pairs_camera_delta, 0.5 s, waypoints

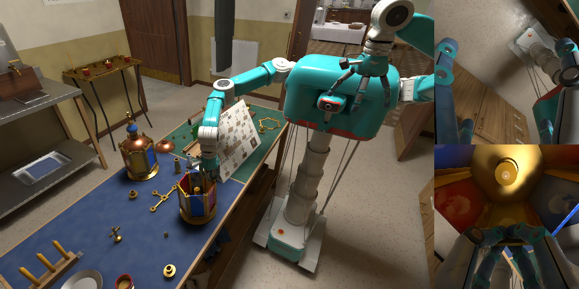R -31 141 942, 1 81 59, 21 -58 79, 3, tips 0 -8 123, 9 0 123, 0 8 123, -9 0 123. L 409 -136 653, 1 80 60, -86 -30 41, 126, tips 0 73 123, 73 0 123, 0 -73 123, -73 0 123. Base. Camera 1645, -1 -80 -60

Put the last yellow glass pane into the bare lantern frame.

R: position x=+0 y=+1 z=-1 grip=+16 thumb thumb_x=+0 thumb_y=-11 thumb_z=+0 index index_x=+10 index_y=+0 index_z=+0 middle middle_x=+0 middle_y=+10 middle_z=+1 ring ring_x=-10 ring_y=+0 ring_z=+0 | L: position x=+0 y=+1 z=+0 rotation rx=+0.1 ry=+0.0 rz=+0.0 | base forward=+0 left=+0 turn_left=+0.0
